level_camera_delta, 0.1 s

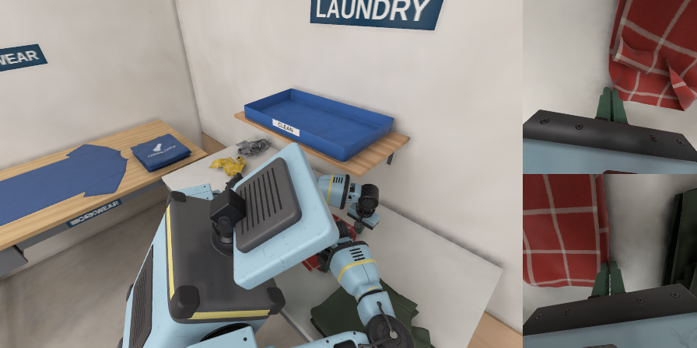R 185 847 550, -5 100 6, 71 7 -70, 5. L 363 846 722, 3 99 10, -68 -5 73, 2. Base. Camera 860, -3 59 80, 100 6 0

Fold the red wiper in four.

R488494490499494496502 L472497499501493493498 B500500500
